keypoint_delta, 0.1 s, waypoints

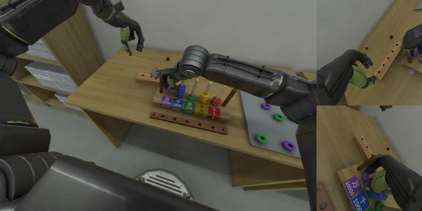R 49 356 379, 0 100 3, -30 -3 95, 29, tips 15 24 124, 24 67 125, 6 69 126, -10 43 56, -22 42 51. L -98 222 469, 2 100 2, -66 3 -75, 32, tips 15 -23 124, 24 -70 125, 6 -71 126, -10 -40 66, -21 -40 59. Base. Camera 1223, 0 78 62, 100 0 0

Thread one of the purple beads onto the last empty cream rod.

R502502501500499492495499506t500495500i500504500m500504500r500499500l500500500 L500500500500500500501499499t500500500i500499500m500500500l500500500 B500500500
